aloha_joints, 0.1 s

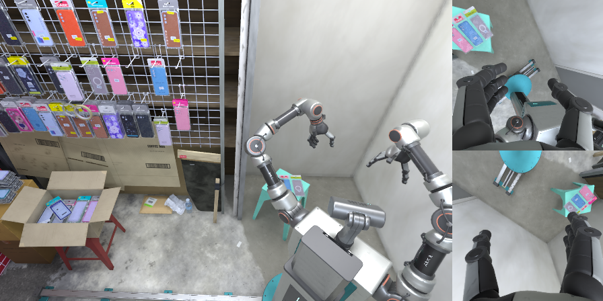R joints 154 -2 -98 60 153 -111 -19, 408 40 1165, 0 0 -100, 0 100 0, 126, tips 0 -75 145, 23 74 147, 0 74 147, -23 74 147. L joints 6 128 21 90 -33 91 -61, 412 360 1112, 27 -35 -90, 15 -90 40, 70, tips 0 45 145, 23 -43 147, 0 -43 147, -23 -43 147. Torso joints 402. Base. Camera -640 -61 1995, 48 55 -68, 76 -65 0
[0.099, 2.235, 0.370, 1.565, -0.570, 1.594, -1.061, 0.56, 0.000, 0.045, 0.145, 0.023, -0.043, 0.147, 0.000, -0.043, 0.147, -0.023, -0.043, 0.147, 2.695, -0.040, -1.714, 1.053, 2.671, -1.940, -0.339, 1.00, 0.000, -0.075, 0.145, 0.023, 0.074, 0.147, 0.000, 0.074, 0.147, -0.023, 0.074, 0.147, 0.402, 0.000, 0.000, 0.000]

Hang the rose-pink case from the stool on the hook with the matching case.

[0.115, 2.104, 0.339, 1.629, -0.561, 1.401, -0.954, 0.56, 0.000, 0.045, 0.145, 0.023, -0.043, 0.146, 0.000, -0.043, 0.146, -0.023, -0.043, 0.146, 2.694, -0.040, -1.714, 1.053, 2.671, -1.940, -0.340, 1.00, 0.000, -0.075, 0.145, 0.023, 0.074, 0.147, 0.000, 0.074, 0.147, -0.023, 0.074, 0.147, 0.402, 0.000, 0.000, 0.000]
